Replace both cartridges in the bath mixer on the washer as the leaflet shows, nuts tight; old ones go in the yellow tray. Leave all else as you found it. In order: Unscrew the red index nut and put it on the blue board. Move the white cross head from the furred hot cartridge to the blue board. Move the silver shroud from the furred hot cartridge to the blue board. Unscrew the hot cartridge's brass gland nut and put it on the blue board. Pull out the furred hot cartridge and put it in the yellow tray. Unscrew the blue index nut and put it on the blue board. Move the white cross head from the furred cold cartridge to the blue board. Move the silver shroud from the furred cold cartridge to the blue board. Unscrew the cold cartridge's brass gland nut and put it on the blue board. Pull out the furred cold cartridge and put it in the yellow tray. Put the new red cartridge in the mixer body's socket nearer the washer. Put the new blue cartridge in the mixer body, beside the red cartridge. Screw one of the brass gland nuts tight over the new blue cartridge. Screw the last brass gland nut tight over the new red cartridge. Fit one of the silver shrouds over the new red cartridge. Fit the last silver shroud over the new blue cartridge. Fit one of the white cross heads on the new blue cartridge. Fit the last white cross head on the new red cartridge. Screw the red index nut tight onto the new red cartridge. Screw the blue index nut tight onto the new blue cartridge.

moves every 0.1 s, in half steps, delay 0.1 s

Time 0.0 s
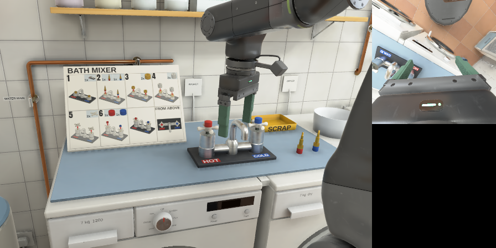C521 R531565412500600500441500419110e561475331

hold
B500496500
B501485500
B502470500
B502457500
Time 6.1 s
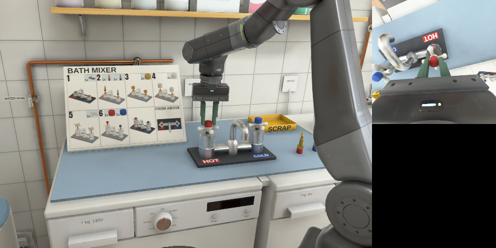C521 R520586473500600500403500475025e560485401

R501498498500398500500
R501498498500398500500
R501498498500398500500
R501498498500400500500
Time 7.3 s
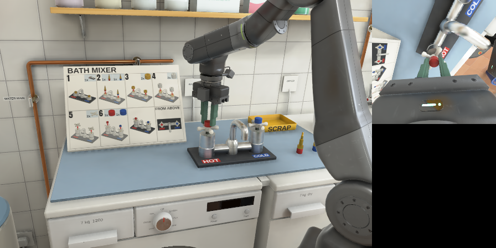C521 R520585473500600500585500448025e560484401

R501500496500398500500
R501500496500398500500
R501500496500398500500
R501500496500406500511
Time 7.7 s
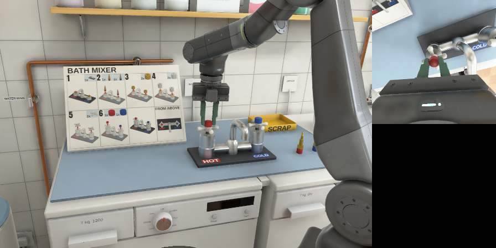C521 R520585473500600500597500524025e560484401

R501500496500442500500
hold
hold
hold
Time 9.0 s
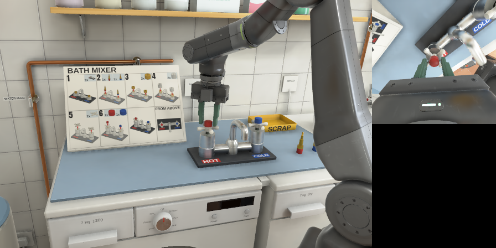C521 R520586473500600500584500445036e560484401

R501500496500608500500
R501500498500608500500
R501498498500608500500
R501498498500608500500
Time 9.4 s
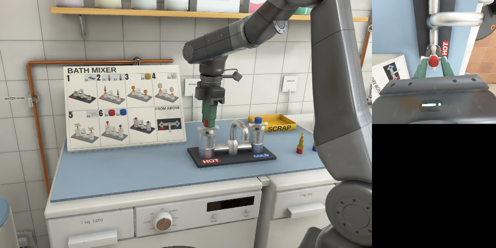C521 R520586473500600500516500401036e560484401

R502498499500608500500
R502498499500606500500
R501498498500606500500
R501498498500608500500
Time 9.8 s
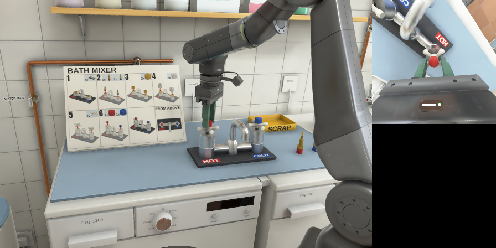C521 R520586473500600500438500421036e560484401

R501500498500608500500
R501500498500608500500
R501498498500608500500
R501498498500608500500
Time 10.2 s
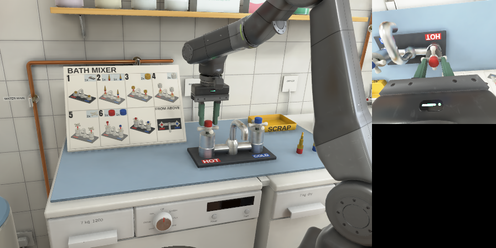C521 R520586473501600500400501493036e560485401

R501498498502608501500
R502498499502608501500
R503498497499608502500
R501498498499608502500
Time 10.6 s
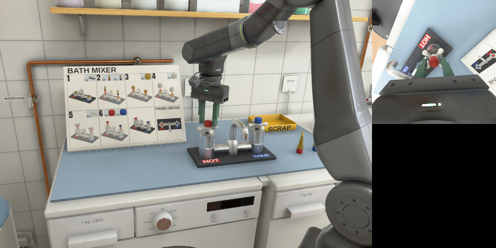C521 R520586473500600500428500569036e560485401

R501498498500600500500
R501500498500562500500
hold
hold
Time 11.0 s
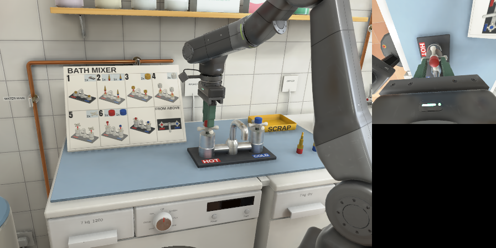C521 R520586473500600500478500598036e560485401

R501498498500500500464
hold
hold
hold
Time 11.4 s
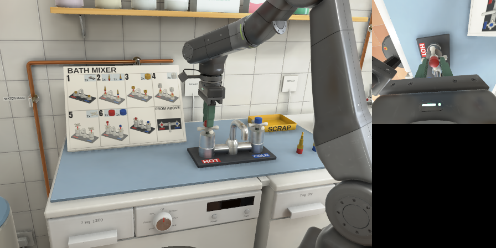C521 R520586473500600499478500598025e560485401

hold
hold
R503498497502492501500
R503498497502454501500
R503498497500412500500
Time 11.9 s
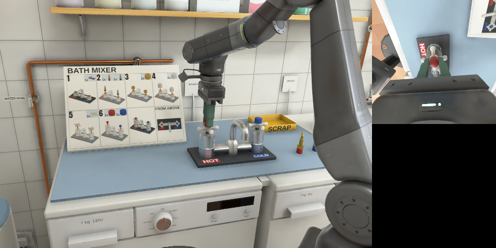C521 R520586473500600500464500593025e560485401

R503498497500394500500
R502498499502392501500
R502498499502392501500
R501498498500392500500
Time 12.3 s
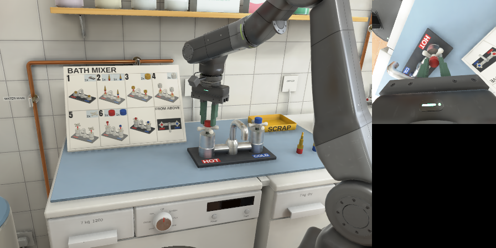C521 R520586473500600500407500537025e560485401

R501498498500392500500
R501498498500392500500
R501498498500392500500
R501498498500392500500
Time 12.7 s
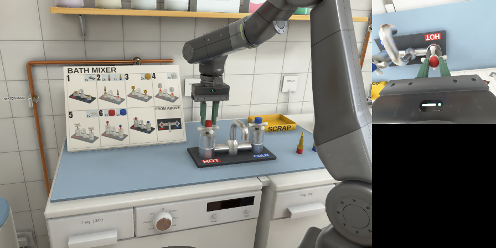C521 R520586473500600500410500456025e560485401

R501498498500392500500
R501498498500392500500
R501498498500392500500
R499500498500392500500
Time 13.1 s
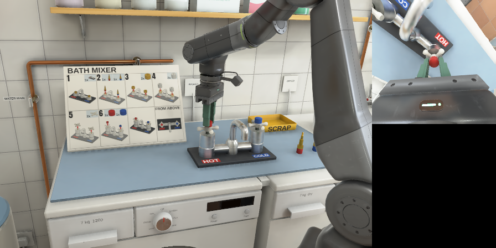C521 R520586473500600500471500404025e560485401

R499500498500392500500
R499500498500392500500
R499500498500392500500
R499500496500392500500
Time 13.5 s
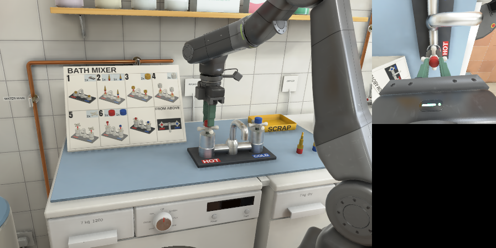C521 R520585473500600500552500414025e560485401

R499500496500392500500
R499500496500392500500
R499500496500392500500
R499500496500392500500
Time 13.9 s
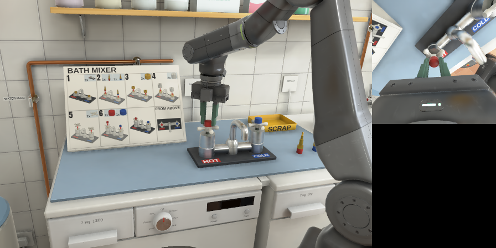C521 R520585473500600500598500480025e560485401

R501500496500392500500
R501500496500400500511
R501500496498438499500
hold
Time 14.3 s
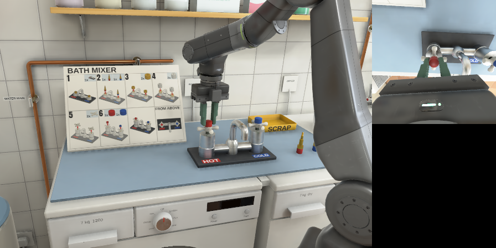C521 R520585473500600500589500546025e560485401

R501500496500498500500
hold
hold
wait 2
R501498498500546500500
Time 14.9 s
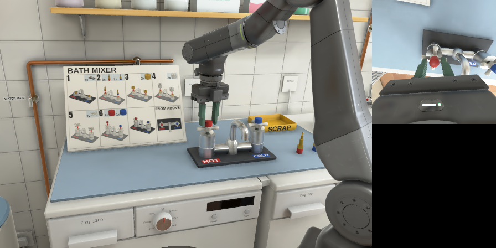C521 R520586473500600500588500547036e560485401

R501498498500592500500
R501498498500606500500
R501498498500608500500
R503500497502608501500
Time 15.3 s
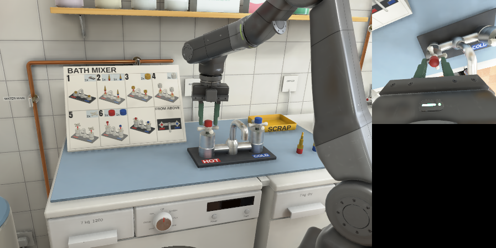C521 R520585473500600500599500484036e560485401

R503500497502608501500
R501498498500608500500
R501498498500608500500
R501498498500608500500
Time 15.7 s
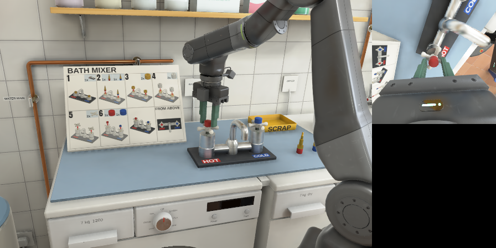C521 R520586473500600500554500416036e560485401

R501498498500606500500
R501498498500606500500
R501498498500608500500
R501498498500608500500
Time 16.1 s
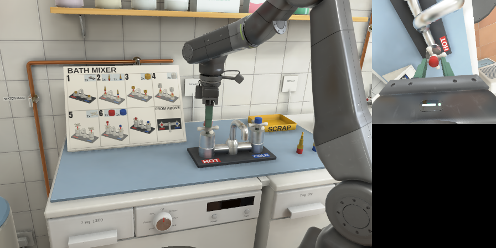C521 R520586473500600500475500403036e560485401

R502500499500608500500
R502500499500608500500
R501498498502608501500
R501498498502608501500
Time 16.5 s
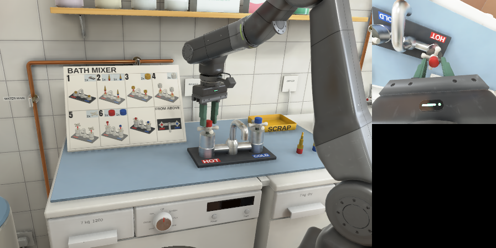C521 R520586473500600500412500453036e560485401

R501498496500608500500
R501498498499608502500
R501498498499608502500
R502498499500608500500
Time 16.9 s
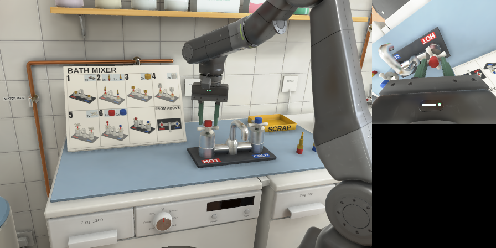C521 R520586473500600500406500534036e560485401

R502498499500608500500
R501500498500608500500
R501500498500608500500
R501498498500606500500
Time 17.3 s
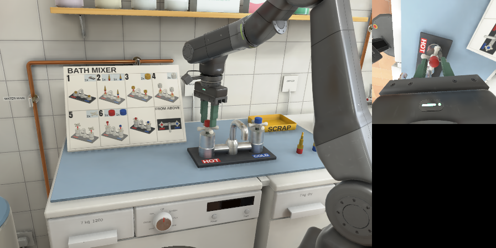C521 R520586473500600500462500592036e560485401

R501498498502600501500
R501498498502562501500
R501498496500520500500
hold
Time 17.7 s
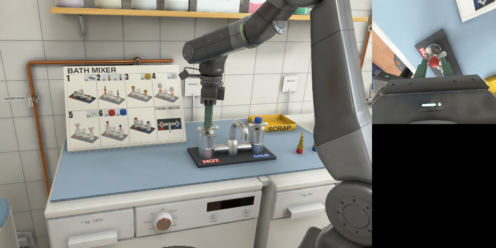C521 R520586473500600500519500598036e560485401

R502498499500500500464
hold
hold
hold
hold
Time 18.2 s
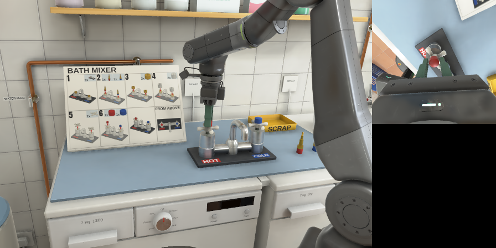C521 R520586473500600500519500598025e560485401

hold
R501500498500492500500
R501500498500454500500
R501500498500412500500
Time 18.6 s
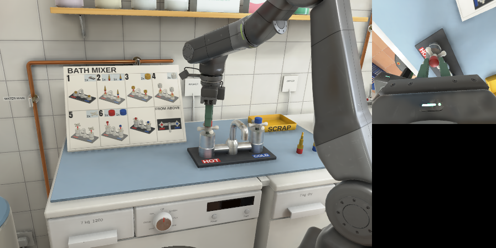C521 R520586473500600500504500600025e560485401

R501500496500396500500
R501500496500394500500
R501500496500392500500
R501500496500392500500
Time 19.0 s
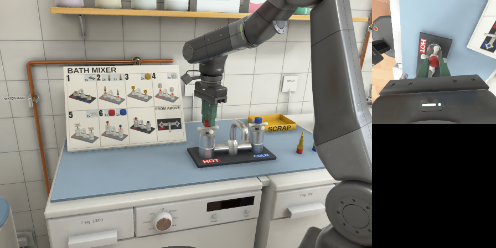C521 R520585473500600500430500571025e560485401

R501500496500392500500
R501500496500392500500
R501500496500392500500
R501500496500392500500
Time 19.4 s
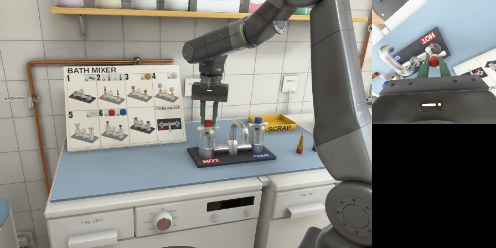C521 R520585473500600500400500497025e560485401

R501500496500392500500
R501500496500392500500
R501500496500392500500
R501500496500392500500
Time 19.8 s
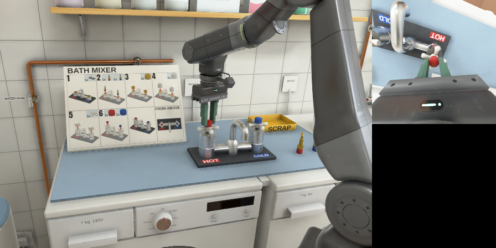C521 R520585473500600500435501424025e560485401

R501500496500392500500
R501500496498392499500
R501500496498392499500
R501500496498392499500
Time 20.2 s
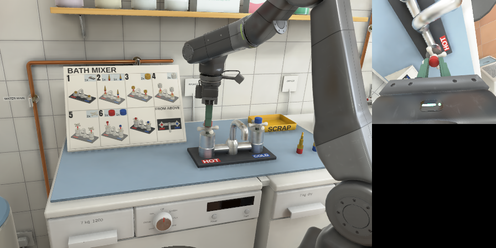C521 R520585473500600501513501401025e560484401

R501500496498392499500
R501500496498392499500
R501500496500392500500
R501500496500392500500
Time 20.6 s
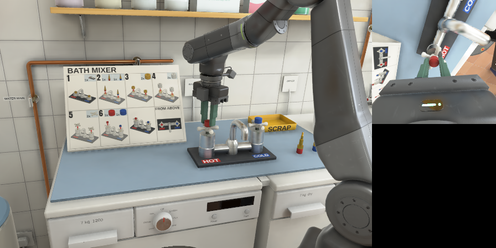C521 R520585473500600500582500442025e560484401

R501500498500392500500
R501500498500392500500
R501500498500392500500
R501500498500400500511
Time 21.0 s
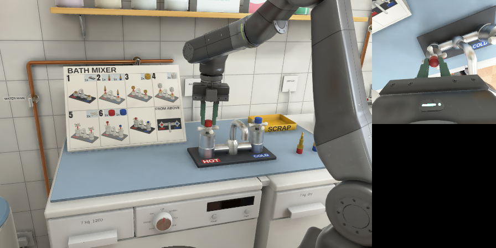C521 R520585473500600500598500522025e560484401

R501500498501438498500
hold
R501500498500498500500
R501500498500500500500
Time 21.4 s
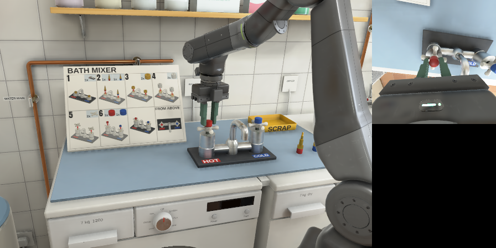C521 R520586473500600500588500547036e560484401

hold
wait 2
R501498498500546500500
R501498498500592500500
R501500498500606500500
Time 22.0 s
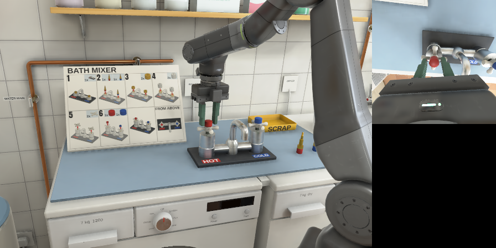C521 R520585473500600500597500525036e560485401

R501500498500608500500
R502498499500608500500
R502498499500608500500
R501498498500608500500
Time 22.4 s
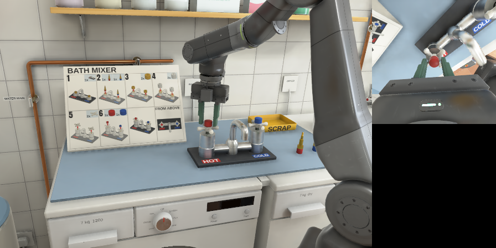C521 R520586473500600500584500445036e560485401

R501498496500608500500
R501498496500608500500
R501498498500608500500
R501498498500608500500
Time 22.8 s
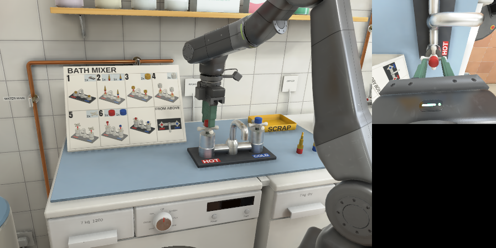C521 R520586473500600500516500401036e560484401

R501500498500608500500
R502500499500608500500
R502498499500608500500
R501498498500608500500
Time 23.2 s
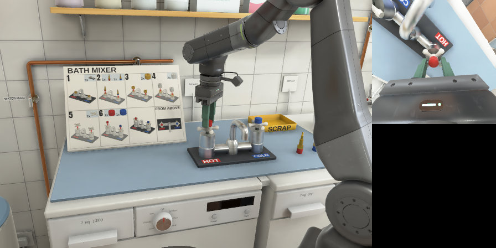C521 R520586473500600500438500422036e560485401

R501498498500608500500
R501498498500606500500
R501498498500606500500
R501500498500608500500
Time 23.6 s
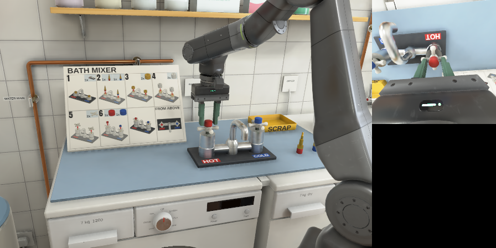C521 R520585473500600500400500493036e560485401

R501500498500608500500
R502498499500608500500
R502498499502608501500
R501498498502608501500
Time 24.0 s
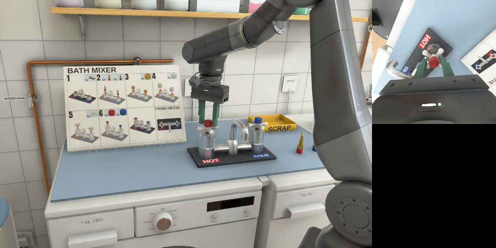C521 R520586473500600500428500569036e560485401

R501498496500608500500
R501498498500608500500
R501498498500600500500
R501498498500562500500
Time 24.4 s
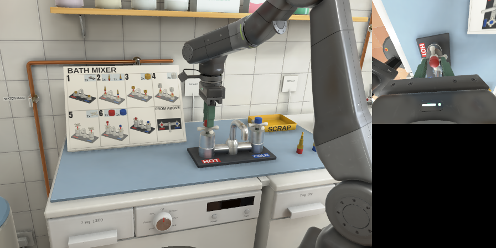C521 R520586473500600500501500600036e560485401

hold
R501500498502502501500
R501500498502500501464
hold
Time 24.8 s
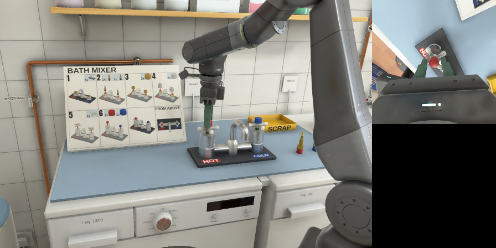C521 R520586473500600500519500598036e560485401

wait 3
R503498497
hold
hold
R501494496
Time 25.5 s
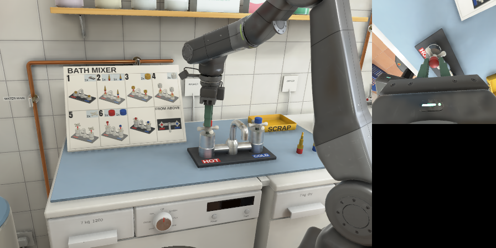C521 R520586473500600500519500598025e560485401

R501492496500492500500
R501492496500454500500
R503492497500412500500
R503492497500394500500
